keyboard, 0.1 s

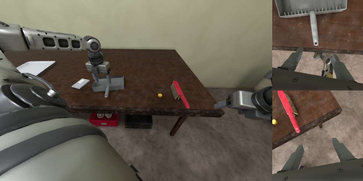R 371 299 215, 14 88 44, 95 0 -31, 72. L -199 332 440, 0 100 0, 98 0 -21, 72. Camera 507, 0 68 73, 100 0 0

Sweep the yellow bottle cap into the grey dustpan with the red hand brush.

R> a9 f9 w21 i3 q2 L> a2 f8 w6 q3
